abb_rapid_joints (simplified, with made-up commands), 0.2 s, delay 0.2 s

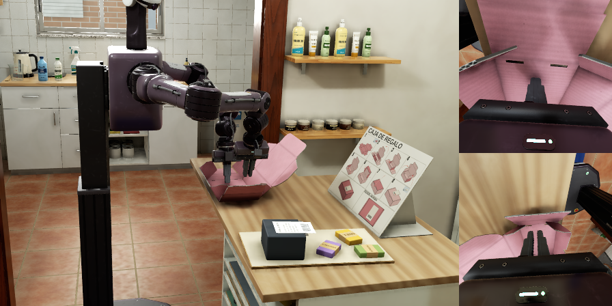R joints 90 70 -98 116 -69 10 47, 411 -225 1011, 0 33 -95, -100 0 0, 7. L joints 80 32 -108 104 -54 -8 68, 405 35 892, 0 -27 -96, 100 0 0, 0. Torso joints 818. Base. Camera -73 -1846 1583, 24 93 -29, 97 -24 4
T_ROB_R: MoveAbsJ [90.0,69.7,-97.6,116.2,-69.4,9.6,47.0], v10, fine, tool0;
T_ROB_R: g_MoveTo 7.2;
T_ROB_L: MoveAbsJ [79.7,32.3,-107.8,103.8,-54.2,-8.3,67.5], v10, fine, tool0;
T_ROB_L: g_MoveTo 0.0;
Set_torso [818.2];
Set_base [0.0,0.0,0.0];

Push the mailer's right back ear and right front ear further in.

T_ROB_R: MoveAbsJ [91.6,61.4,-100.0,115.9,-72.2,4.1,54.2], v200, fine, tool0;
T_ROB_R: g_MoveTo 68.6;
T_ROB_L: MoveAbsJ [79.0,32.0,-108.2,103.0,-53.2,-8.7,66.9], v30, fine, tool0;
Set_torso [814.8];
Set_base [-0.1,0.1,0.0];
